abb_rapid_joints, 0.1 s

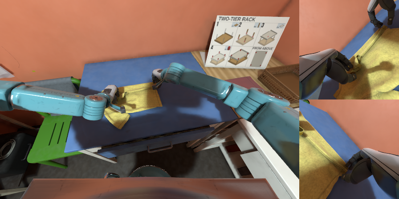R joints 71 23 -76 88 31 -59 50, 608 -42 817, 12 4 -99, 93 35 13, 24, tips 15 27 124, 21 67 125, 4 67 126. L joints 93 44 -118 125 10 -76 109, 505 177 816, 26 1 -97, -96 -5 -26, 21, tips 15 -29 124, 21 -65 126, 4 -65 125. Torso joints 246. Base. Head 0 55. Camera 166 0 1289, 57 0 -82, 0 -100 0
T_ROB_R: MoveAbsJ [70.6,23.1,-75.6,88.3,30.6,-58.8,49.5], vmax, fine, tool0;
T_ROB_R: g_MoveTo 24.3;
T_ROB_R: Set_thumb [15.1,27.3,124.4];
T_ROB_R: Set_index [21.1,66.5,125.1];
T_ROB_R: Set_middle [4.1,66.6,125.6];
T_ROB_L: MoveAbsJ [92.7,44.3,-118.1,124.7,10.3,-76.0,109.1], vmax, fine, tool0;
T_ROB_L: g_MoveTo 20.9;
T_ROB_L: Set_thumb [15.4,-28.7,124.4];
T_ROB_L: Set_index [21.2,-64.5,125.6];
T_ROB_L: Set_middle [4.3,-64.7,125.3];
Set_torso [245.6];
Set_base [0.0,0.0,0.0];
Set_head [-0.1,55.0];

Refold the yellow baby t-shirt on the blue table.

T_ROB_R: MoveAbsJ [71.5,25.4,-74.8,92.0,33.3,-61.7,48.9], vmax, fine, tool0;
T_ROB_R: g_MoveTo 29.0;
T_ROB_R: Set_thumb [15.1,24.4,124.4];
T_ROB_R: Set_index [21.1,69.0,125.1];
T_ROB_R: Set_middle [4.1,69.1,125.6];
T_ROB_L: MoveAbsJ [94.7,44.4,-116.4,127.1,19.2,-76.4,106.3], vmax, fine, tool0;
T_ROB_L: g_MoveTo 26.3;
T_ROB_L: Set_thumb [15.4,-25.7,124.4];
T_ROB_L: Set_index [21.2,-68.0,125.6];
T_ROB_L: Set_middle [4.3,-68.2,125.3];
Set_base [0.0,-0.1,0.0];
